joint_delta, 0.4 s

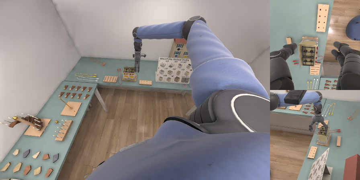R joints 89 47 -108 73 -72 4 -29, 873 -494 225, 0 0 -100, -83 57 0, 118, tips 0 -71 177, 15 70 178, -15 69 178. Torso joints 929. Base. Camera 124 -45 936, 53 -29 -80, -49 -87 0

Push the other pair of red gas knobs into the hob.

done
